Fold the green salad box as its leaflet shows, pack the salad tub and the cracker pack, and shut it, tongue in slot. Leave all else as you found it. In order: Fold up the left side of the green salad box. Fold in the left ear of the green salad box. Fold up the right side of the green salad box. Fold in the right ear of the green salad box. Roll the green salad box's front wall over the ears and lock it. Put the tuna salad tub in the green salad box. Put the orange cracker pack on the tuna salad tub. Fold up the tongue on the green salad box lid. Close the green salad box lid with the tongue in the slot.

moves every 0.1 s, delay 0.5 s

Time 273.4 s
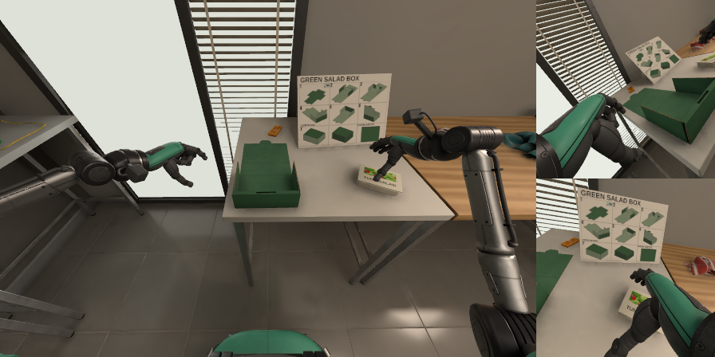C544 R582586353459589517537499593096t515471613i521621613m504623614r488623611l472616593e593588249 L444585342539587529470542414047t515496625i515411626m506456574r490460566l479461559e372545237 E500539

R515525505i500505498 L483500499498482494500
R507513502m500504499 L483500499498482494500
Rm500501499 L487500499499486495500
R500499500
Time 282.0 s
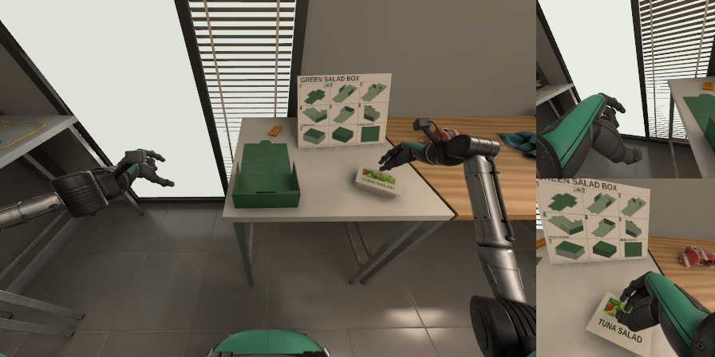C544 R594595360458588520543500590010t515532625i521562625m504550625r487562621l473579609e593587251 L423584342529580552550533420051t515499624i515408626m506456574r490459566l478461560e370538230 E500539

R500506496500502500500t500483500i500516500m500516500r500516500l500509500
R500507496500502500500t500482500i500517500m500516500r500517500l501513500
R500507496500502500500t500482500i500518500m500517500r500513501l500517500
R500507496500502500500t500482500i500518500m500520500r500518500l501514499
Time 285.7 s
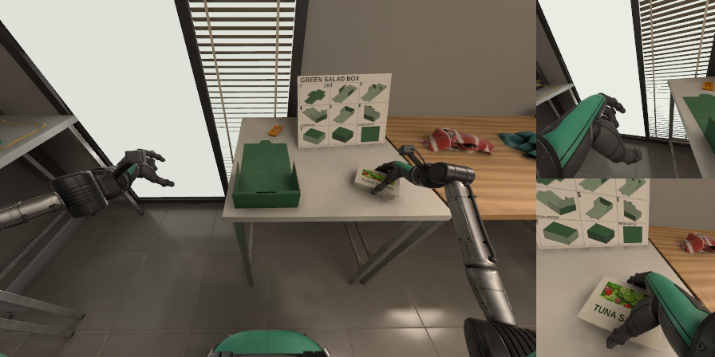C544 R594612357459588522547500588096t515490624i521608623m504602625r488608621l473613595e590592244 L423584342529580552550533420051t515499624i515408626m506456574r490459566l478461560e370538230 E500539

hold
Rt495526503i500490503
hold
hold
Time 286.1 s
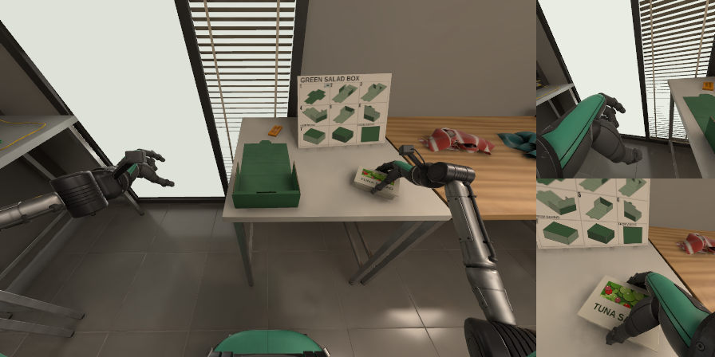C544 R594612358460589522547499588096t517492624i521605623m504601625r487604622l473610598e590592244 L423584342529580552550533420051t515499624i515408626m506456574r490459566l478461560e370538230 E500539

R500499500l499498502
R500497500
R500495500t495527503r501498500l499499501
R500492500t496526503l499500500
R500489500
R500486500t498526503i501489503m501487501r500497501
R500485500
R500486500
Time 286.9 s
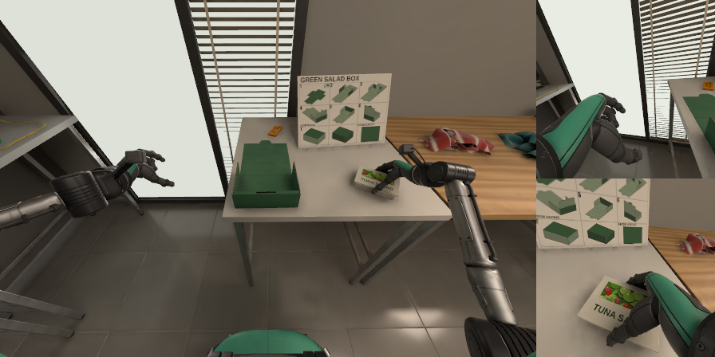C544 R594611357459589522547500588096t515492624i521605624m504601625r487604622l473609599e590592244 L423585342529581551550533420051t515499624i515408626m506456574r490459566l478461560e370538230 E500539

R500492499
Rt500526503l499501500
hold
hold
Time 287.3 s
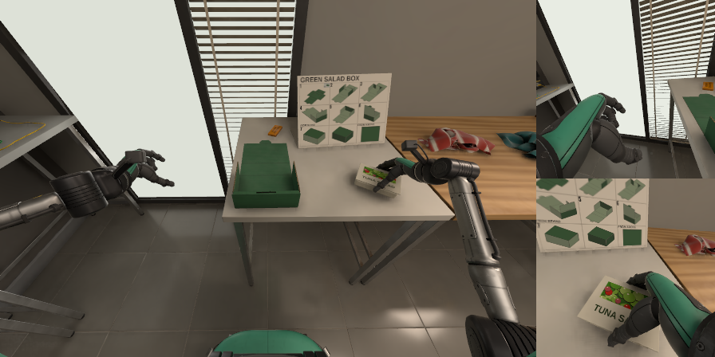C544 R594608357459589522547500588096t514492624i521605624m504601625r488603622l472610599e590592245 L423584342529580552550533420051t515499624i515408626m506456574r490459566l478461560e370538230 E500539

R495490500l499506495 L495500499500495499500
R488482500i499489502l500499501 L491500499499490497500
R477479499500498500500l501499501 L489499499499487496500
R467482498500496500500l501499501 L488499499499487496500
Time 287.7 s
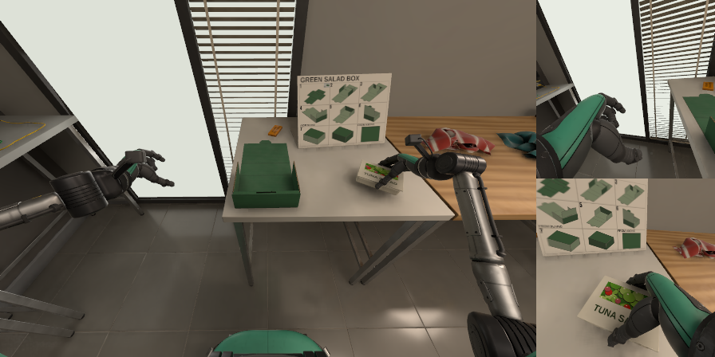C544 R594604357459588522547500588096t514492624i521605624m504601626r488603622l472610598e591591246 L423584342529581551550533420051t515499624i515408626m506456574r490459566l478461560e370538230 E500539

R461484498500494500500t500525503i500490503l500494504 L488500499499488496500
R460484499500493500500 L488500499499488496500
R459484499500493501500 L489500499499487496500
R459484499500493501500i500489503m501486500l500499501 L489499499498487496500
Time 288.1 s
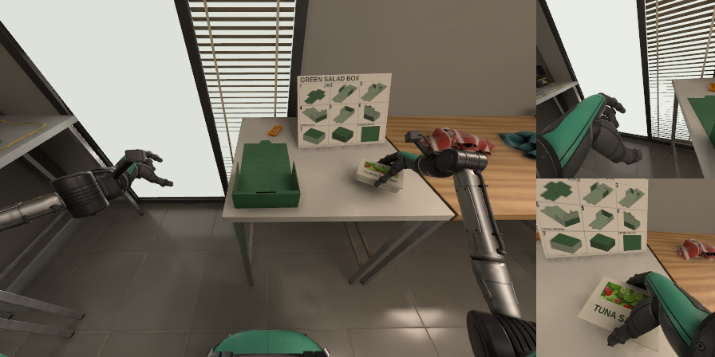C544 R592601357459588522547500588096t514493624i521605624m504601626r488604622l471613596e591591247 L421585341527580553555532423051t515499624i515408626m506456574r490459566l478461560e370539230 E500539

R459485498500493500500 L489499500498488496500
R459485498500494500500 L489500500499488496500
R456490498500493500500l500497502 L488500499499487496500
R453495499500492500500 L488500499499487496500
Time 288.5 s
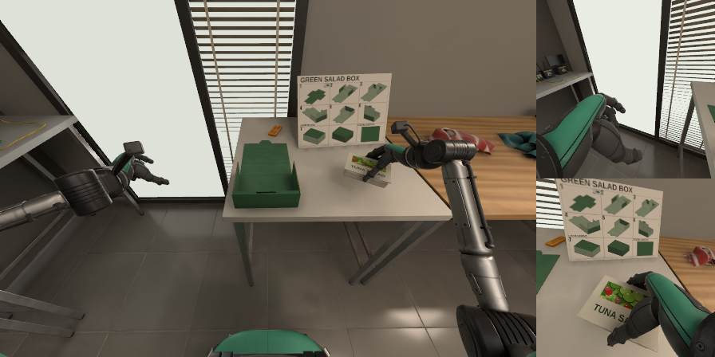C544 R577595357458589519541500591096t515492624i521605624m504601626r488603622l472608600e588591249 L416584341523580556570527434051t515499624i515408626m506456574r490459566l478461560e370541231 E500539

R452499499500491501500 L488499500499487496500
R452499499500492501500 L489500500498488496500
R452500499500492500500 L489499499498488496500
R452499499500491500500 L489500499499487496500
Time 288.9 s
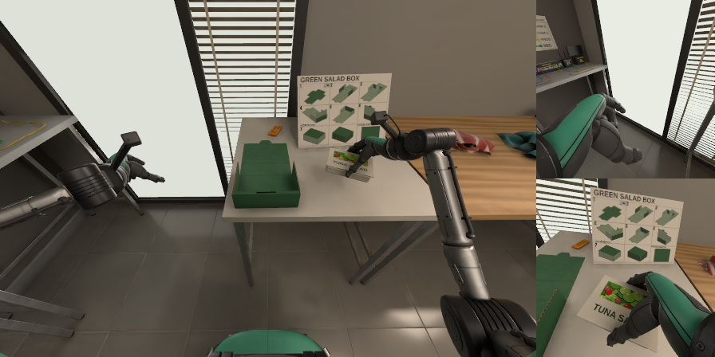C544 R558588356456588515531500595096t515492624i521605624m504601626r488603622l472608600e583591255 L411584341516579558583521448051t515499624i515408626m506456574r490459566l478461560e371546233 E500539

R452499499500491500500 L488500499499487497500
R452499499500492501500 L488500500499487497500
R452499498500492501500t498525503r500497501l501499501 L489499500498488496500
R452499498500492500500 L489499500499488496500
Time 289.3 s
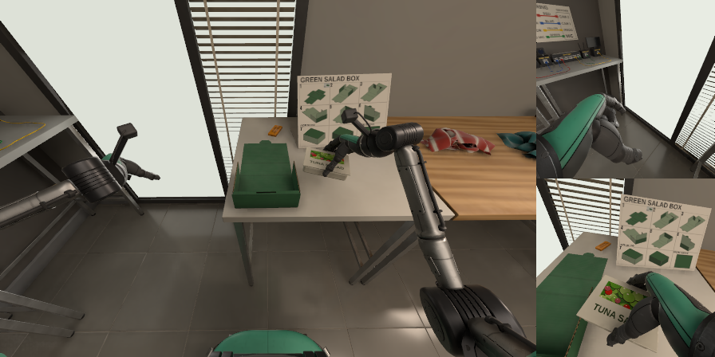C544 R538588355454588509520500598096t515492624i521605624m504601626r488603622l472608600e577591259 L406584341511580559592514463051t515499624i515408626m506456574r490459566l478461560e372551235 E500539

R455501499501494500500e489494512 L488499499499487496500
R460503499501496500500e495493511 L489500499499487496500
R465506498e500492510 L489499500499487496500
R470506498500499501500e497494508 L490499500499488496500
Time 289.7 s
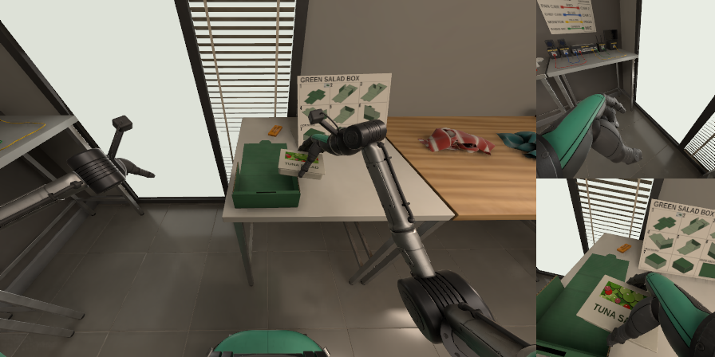C544 R518588355453588503508501600096t515492624i521605624m504601626r488603622l472608600e569591264 L401584341504580559598509481051t515499624i515408626m506456574r490459566l478461560e375555238 E500539

R482504499e497497504 L493499500499493498500
hold
R500499500
L501499499500500500500
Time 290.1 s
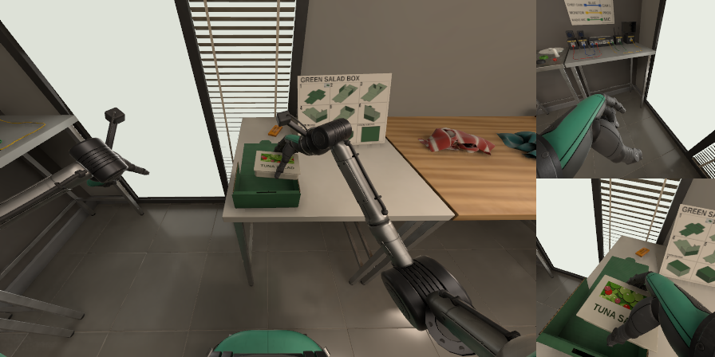C544 R503588354454589500500500600096t515492624i521605624m505601626r488602622l473607600e566589268 L397584341499581558600504496051t515499624i515408626m506456574r490459566l478461560e376558241 E500539

hold
hold
R500511500
R501522500
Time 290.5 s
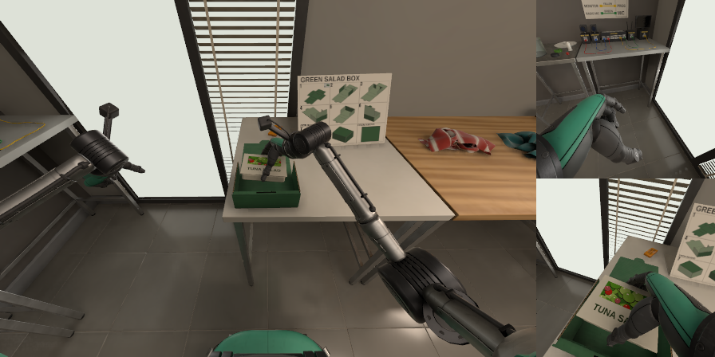C544 R494590354453588500499500600096t515492624i521605624m505601626r488602622l473607600e565588270 L393584341496582557600500507051t515499624i515408626m506456574r490459566l478461560e378560243 E500539

R501529499
R501527500
R501525500t497525503i501489502r500498500l499500500
R501522500
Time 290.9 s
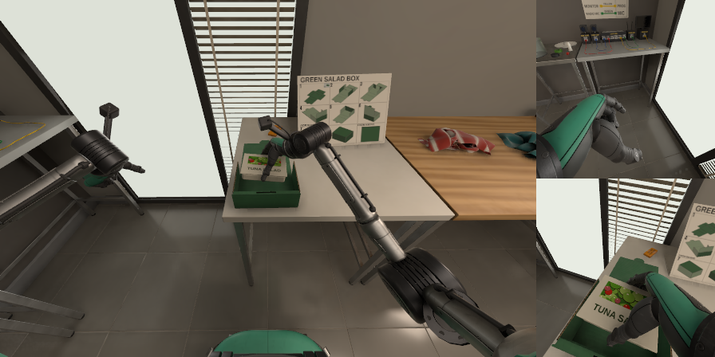C544 R494591354453588500499500600096t515492624i521605624m505601626r488602622l473607600e565588269 L394584341496582557600500507051t515499624i515408626m506456574r490459566l478461560e378560243 E500539

R501516499
R500511499
R500508500
R500508500
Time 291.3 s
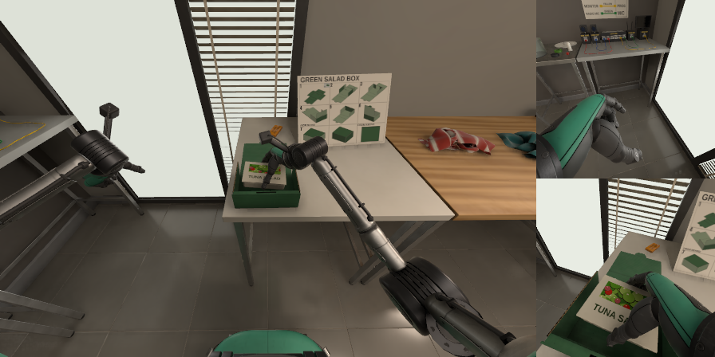C544 R494602354453588500499500600096t515492624i521605624m505601626r488602622l473607600e565591265 L394584341496582557600500507051t515499624i515408626m506456574r490459566l478461560e378560243 E500539

R501506500
L500500500
hold
hold
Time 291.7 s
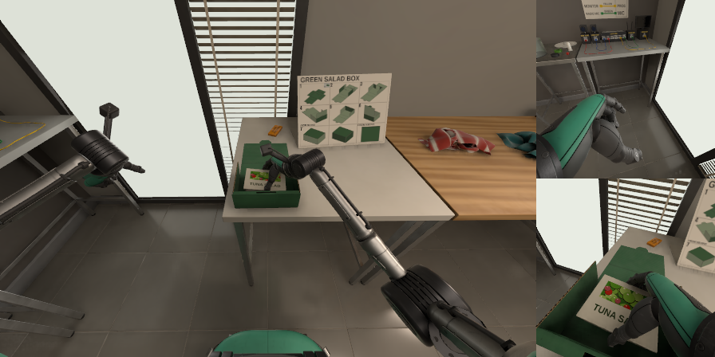C544 R495609354453588500499500600096t514492624i521604624m505601626r487602622l472607600e565592263 L394584341496582557600500507051t515499624i515408626m506456574r490459566l478461560e378560243 E500539

R501499500500500500500
hold
Rt499525504i500491503m500487501r500497501l497499501
R500500500
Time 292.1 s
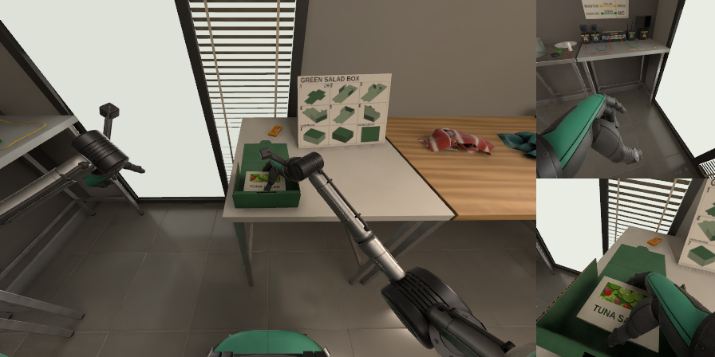C544 R495610354453588500499499600096t515492624i521604624m505600626r488602622l474609599e566593263 L394584341496582557600500507051t515499624i515408626m506456574r490459566l478461560e378560243 E500539

R500499500500500500500
Rt497526503l499500500
hold
hold
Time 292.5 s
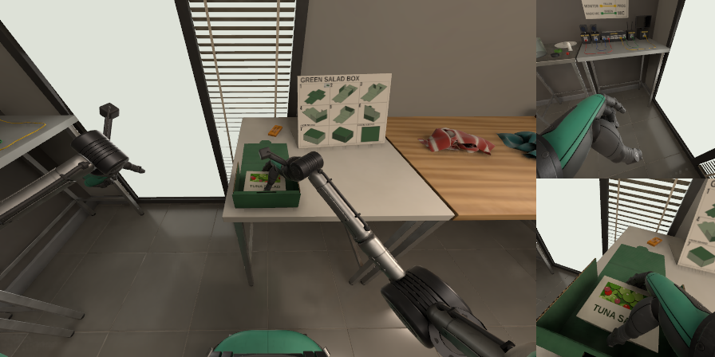C544 R495610354454589500499499600096t515492624i521604624m505600626r488602622l473608600e565592263 L393584341496582557600500507051t515499624i515408626m506456574r490459566l478461560e378560243 E500539

Rt498523503m501487500
Rt499511502i500495501m501494500r500499500
Rt500499500i500501500m500501500r500501500
Ri500501499l500501499
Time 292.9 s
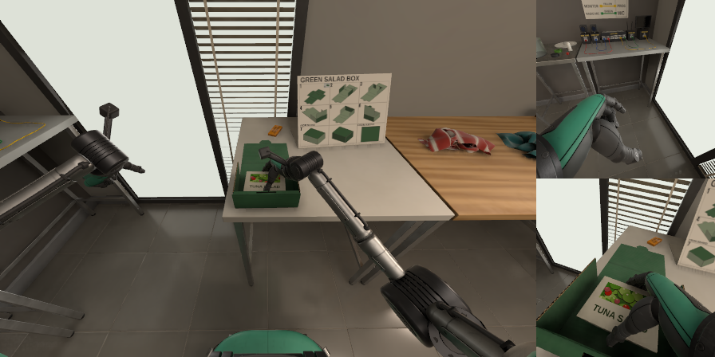C544 R495610354455589500499499600096t516491624i521605624m504601626r488602622l472608600e565592263 L393584341496582557600500507051t515499624i515408626m506456574r490459566l478461560e378560243 E500539

Rt500499500i500502499m500502500r500502500l499504497
Ri500503498m500502500r500502500l500504497
Rt500498499i500504498m500504499r500504499l500502498
Rt500491495i500507496m500508496r500508497l500503497
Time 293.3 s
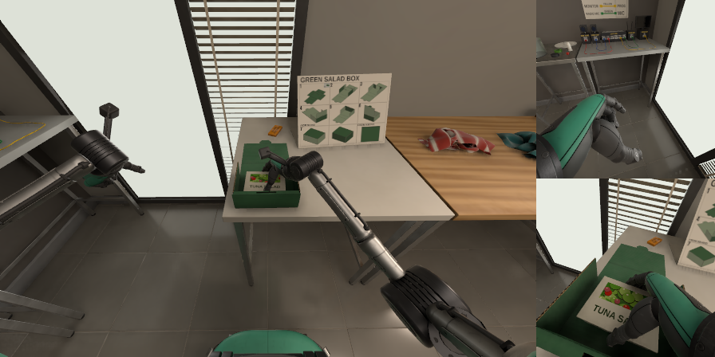C544 R495610354454589500499499600096t515490624i521605624m504601626r488602622l472608600e565592263 L393584341496582557600500507051t515499624i515408626m506456574r490459566l478461560e378560243 E500539

Ri500505497m500508496r500507497l500501500
Rt500495497i500502499l500499501
Ri500499501r500502499l500497502
Rl499499501
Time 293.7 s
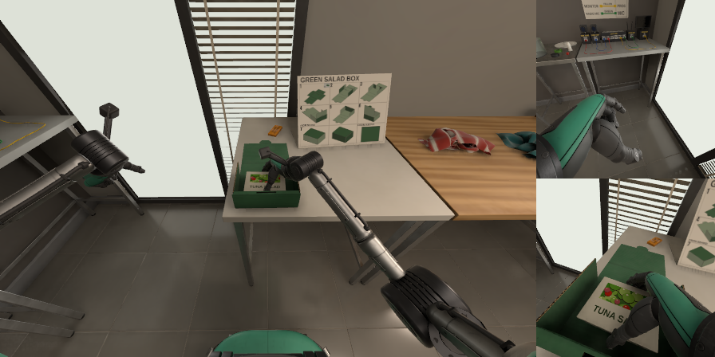C544 R495610354454589500499499600096t515489623i521608622m504603626r488605622l472611597e565592263 L393584341496582557600500507051t515499624i515408626m506456574r490459566l478461560e378560243 E500539

Rl499501499
R500496499499500501500l500499500
R500488499l500500499
R502479499l500501500
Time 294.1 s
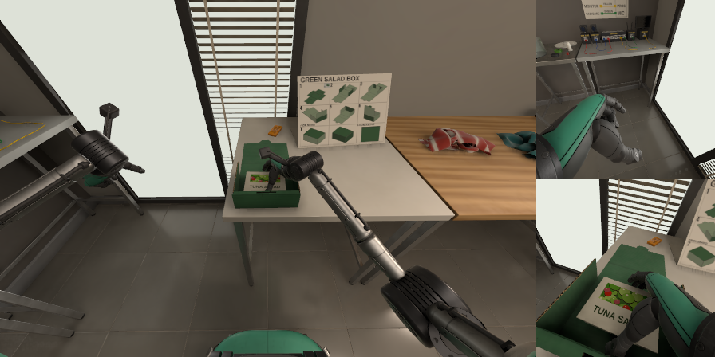C544 R495610354454589500499499600096t515482619i521613620m504612622r488612619l473610598e565592263 L393584341496582557600500507051t515499624i515408626m506456574r490459566l478461560e378560243 E500539

R504472499m500501500
R508465500
R511459500
R519461497502499498500
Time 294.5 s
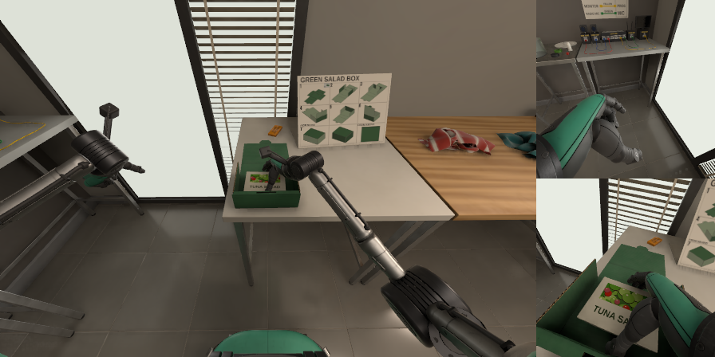C544 R495609354454589500499500600096t515482620i521612621m504612622r488613619l472609599e565592263 L393584341496582557600500507051t515499624i515408626m506456574r490459566l478461560e378560243 E500539

R528468491506498495500
R537476486510496492500
R544483482513495490500
R547486480514494489500
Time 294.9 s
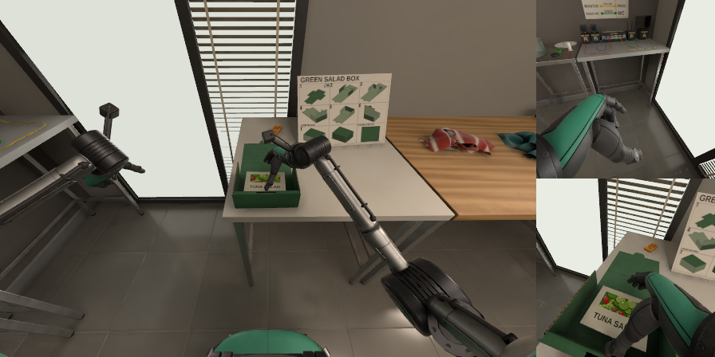C544 R497594354453588500499500600096t515482619i521612621m504613622r488613619l472610598e566589267 L393584341496582557600500507051t515499624i515408626m506456574r490459566l478461560e378560243 E500539

R548487479514494488500
R536490484511495490500
R517496492
hold
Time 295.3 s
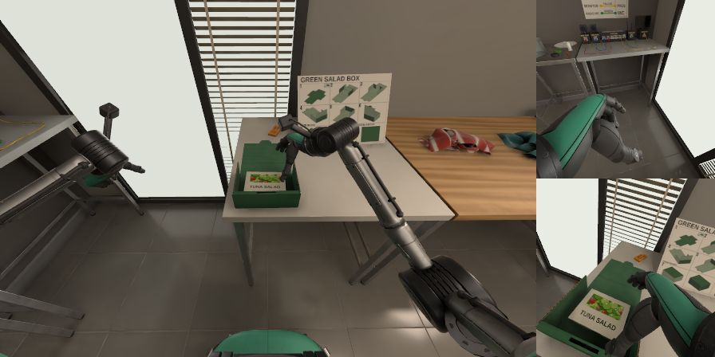C544 R509584351460591507495490599096t515482619i521612621m504613622r488613619l472610598e573588266 L393584341496582557600500507051t515499624i515408626m506456574r490459566l478461560e378560243 E500539

hold
hold
hold
R501499500
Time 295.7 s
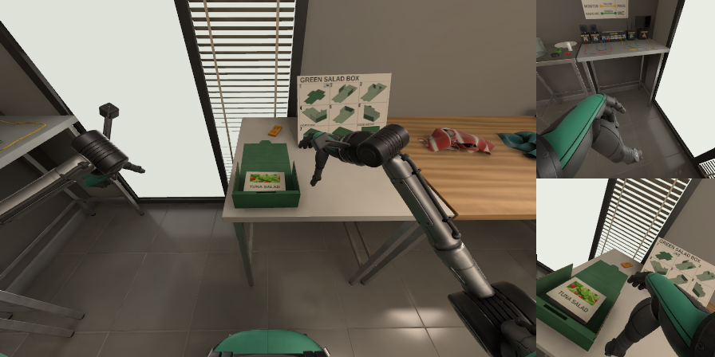C544 R526580344472594522486474595096t515482619i521612621m504613622r488613619l472610598e589587256 L393584341496582557600500507051t515499624i515408626m506456574r490459566l478461560e377560243 E500539

hold
R501500500
R501500500
hold
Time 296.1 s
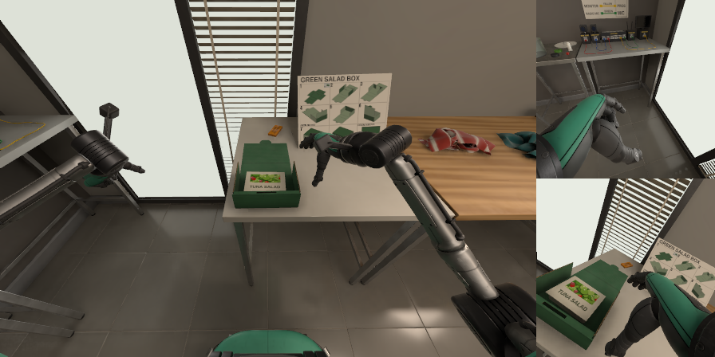C544 R526580344473594521486474596096t515482619i521612621m504613622r488613619l472610598e590587255 L393584341496582557600500507051t515499624i515408626m506456574r490459566l478461560e378560243 E500539

hold
B501500499
B504499493
B511497481
B519494468
B527492457
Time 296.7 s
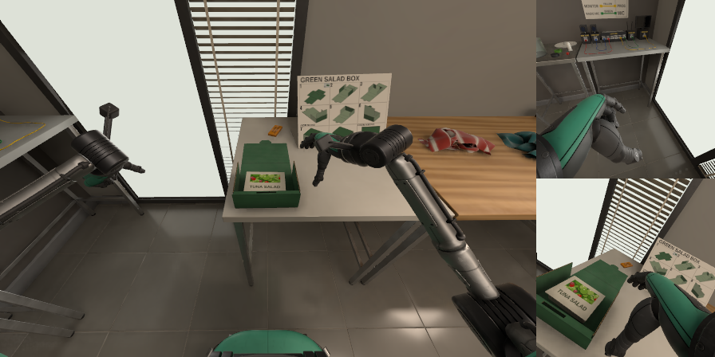C544 R527580344472594521486474596096t515482619i521612621m504613622r488613619l472610598e590587255 L393584341496582557600500507051t515499624i515408626m506456574r490459566l478461560e378560243 E500539

B533490447
B537489439
B540487434
B541487432
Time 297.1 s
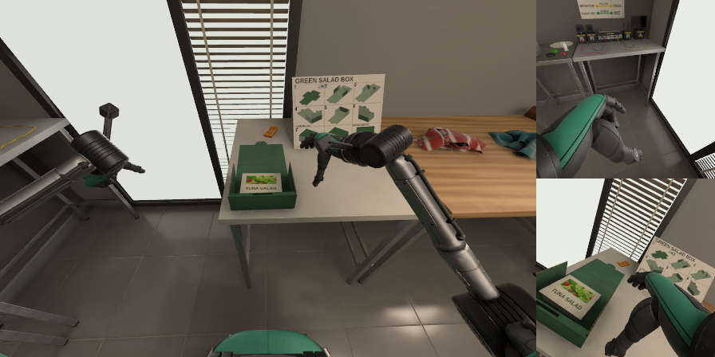C544 R527580345473594522486474595096t515482619i521612621m504613622r488613619l472610598e590587257 L394584341496582558600500507051t515499624i515408626m506456574r490459566l478461560e378560242 E500539

B540487433
B538488436
B535489443
B530491451
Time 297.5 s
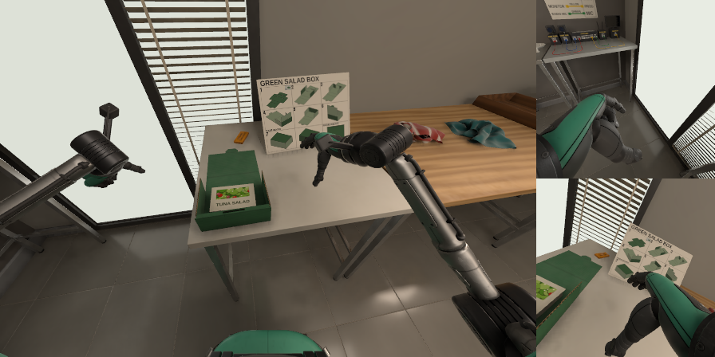C544 R527580344473594521486474596096t515482619i521612621m504613622r488613619l472610598e591587255 L394584341496582557600500507051t515499624i515408626m506456574r490459566l478461560e378560243 E500539

B523493462
B515495475
B507498488
hold
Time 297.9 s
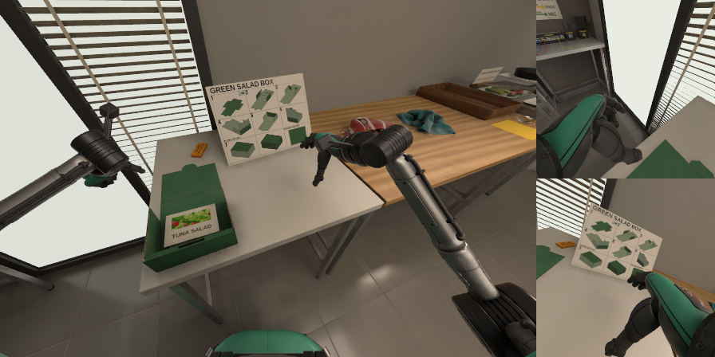C544 R527580344472594521486474596096t515482619i521612621m504613622r488613619l472610598e590586255 L393584341496582557600500507051t515499624i515408626m506456574r490459566l478461560e378560243 E500539

hold
hold
hold
hold
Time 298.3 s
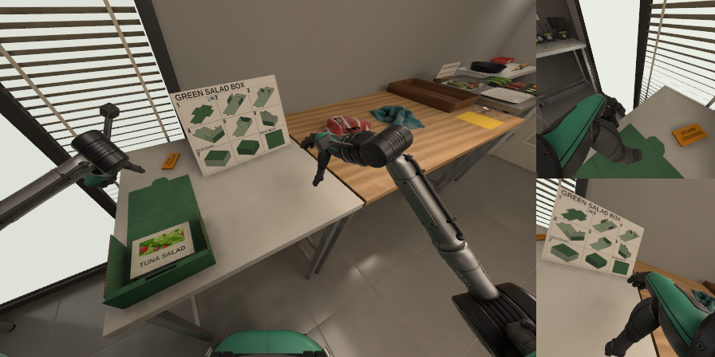C544 R527580344472594521486474596096t515482619i521612621m504613622r488613619l472610598e590586254 L393584340496582557600501507051t515499624i515408626m506456574r490459566l478461560e377560242 E500539

hold
hold
E502500
E516502
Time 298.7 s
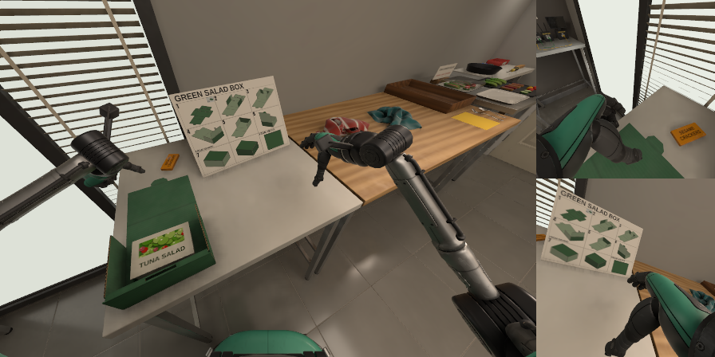C544 R527580344473594521486474596096t515482619i521612621m504613622r488613619l472610598e590587255 L393584341496582557600500507051t515499624i515408626m506456574r490459566l478461560e378560243 E500539

E545504
E580507
E609509
E623510
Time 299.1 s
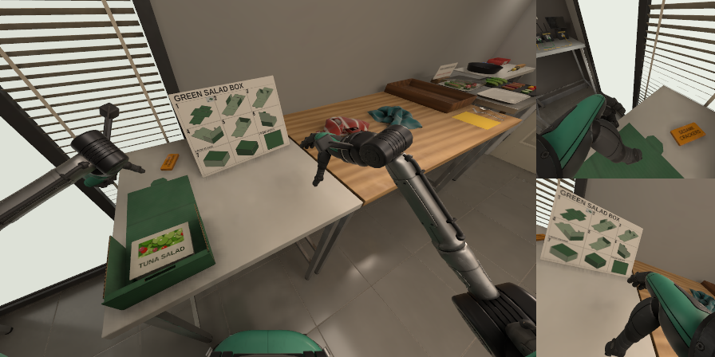C544 R527580344472594521486474596096t515482619i521612621m504613622r488613619l472610598e590587255 L393584341496582557600500507051t515499624i515408626m506456574r490459566l478461560e378560243 E500539

E618510
E595508
E560505
hold
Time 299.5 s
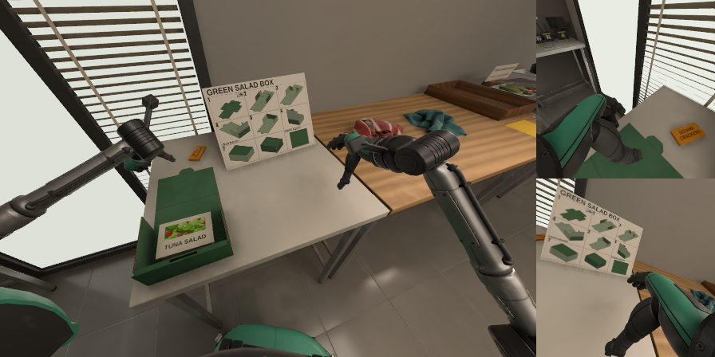C545 R549580337477594526504474597096t515482619i521612621m504613622r488613619l472610598e595586237 L418584359507582557599500488051t515499624i515408626m506456574r490459566l478461560e384560266 E511540

hold
hold
hold
hold
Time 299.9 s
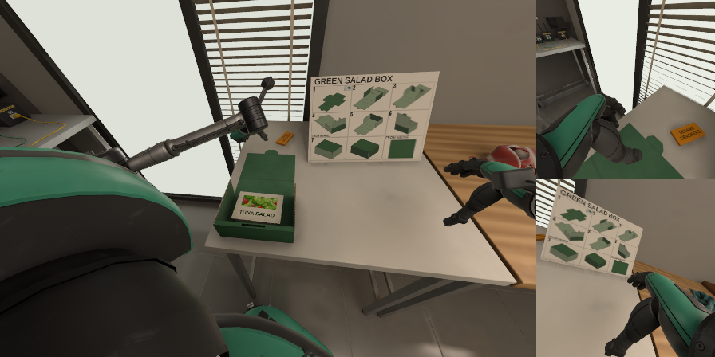C546 R597579300492594534549474583096t515482619i521612621m504613622r488613619l472610598e590585190 L491583381533582547582500442051t515499624i515408626m506456574r490459566l478461560e417559315 E539542

hold
L513506514500504500500
L525512529501507499500
L533515537501509499500
L533515537502509499500
L532515536502509498500e529508507
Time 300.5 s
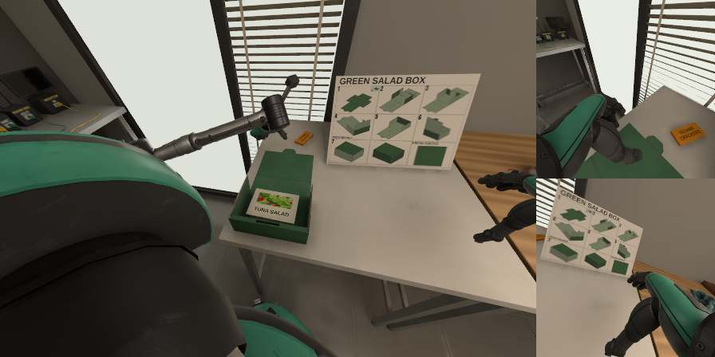C546 R600579296493594534552474581096t515482619i521612621m504613622r488613619l472610598e589585187 L497583381535582546579500439051t515499624i515408626m506456574r490459566l478461560e421559318 E541542

L531514535502509498500
L529515532501507499500
L527516528501505499500
L524518523
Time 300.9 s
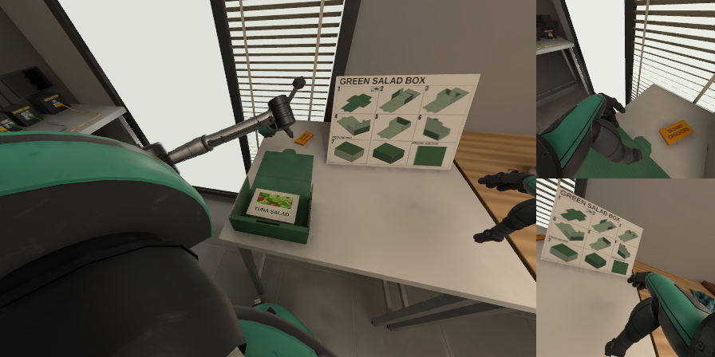C546 R600579296493594534552474581096t515482619i521612621m504613622r488613619l472610598e589585187 L507588392539582542573500432051t515499624i515408626m506456574r490459566l478461560e432565320 E541542

L522518520
L521518519
L520517517
L513511511501500500500
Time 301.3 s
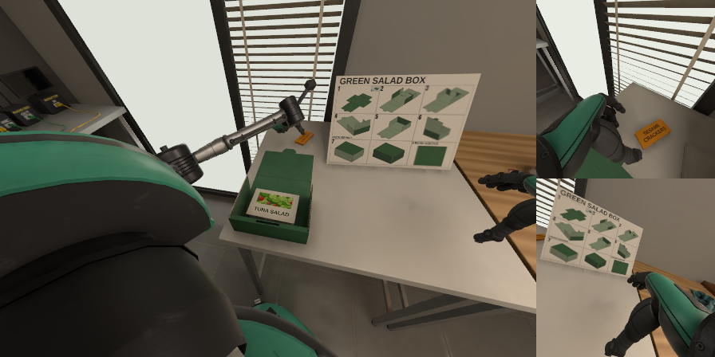C546 R600579296494594534552474581096t515482619i521612621m504613622r488613619l472610598e589585187 L520594406545581539566500424051t515499624i515408626m506456574r490459566l478461560e445567323 E541542

hold
L500500501
hold
hold
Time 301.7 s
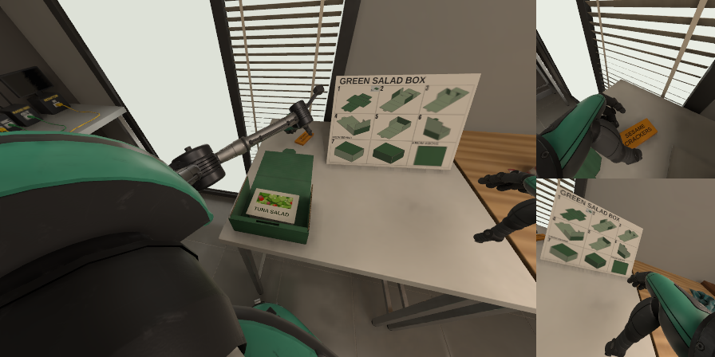C546 R600579296493594534552474581096t515482619i521612621m504613622r488613619l472610598e589585187 L529601414546580538564500423051t515499624i515408626m506456574r490459566l478461560e458568323 E541542

hold
hold
L500500500
hold
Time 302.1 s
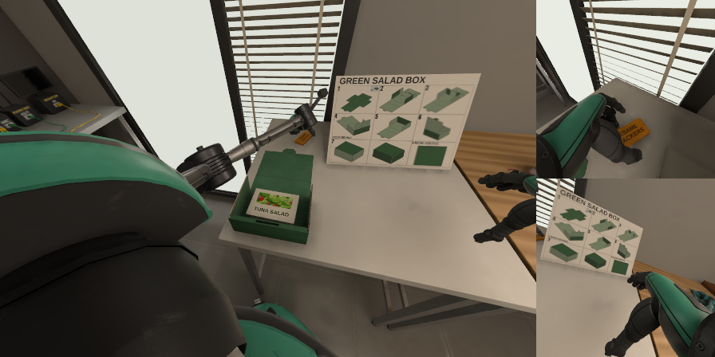C546 R600579296493594534552474581096t515482619i521612621m504613622r488613619l472610598e589585187 L531603416546580539564500423051t515499624i515408626m506456574r490459566l478461560e459568323 E541542

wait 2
L500507500
L500514500
L500518500
L500515500
L500512499
L500510499e500500500
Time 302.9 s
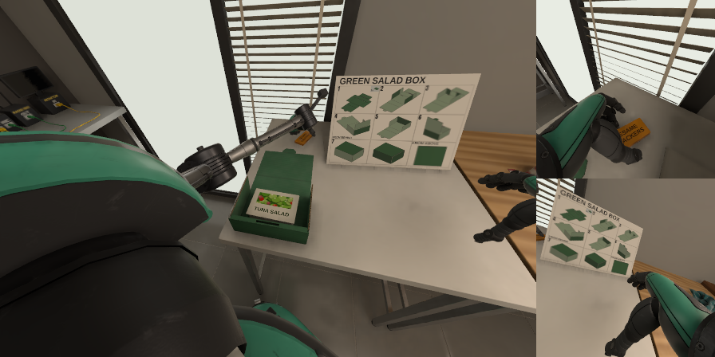C546 R600579296493594534552474581096t515482619i521612621m504613622r488613619l472610598e589585187 L532603416546580539564500423051t515499624i515408626m506456574r490459566l478461560e460568323 E541542

L500506500
hold
hold
hold
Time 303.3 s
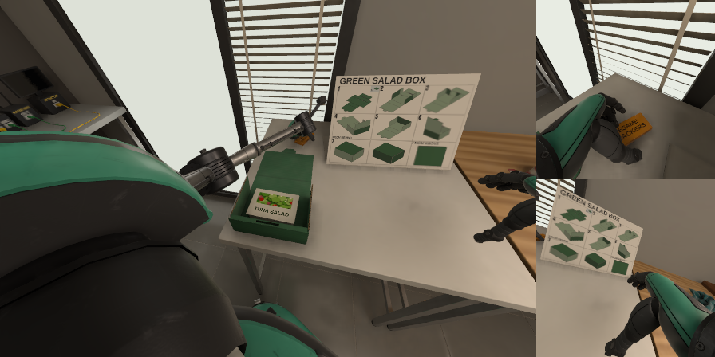C546 R600579296493594534552474581096t515482619i521612621m504613622r488613619l472610598e589585187 L532611416546580539564500423051t515499624i515408626m506456574r490459566l478461560e461570322 E541542

Lt500495500i500504500
hold
Li500504500
Lt500496500i500504500
Lt500496500i500504500
Lt500496500i500504500
Lt500496500i500504500
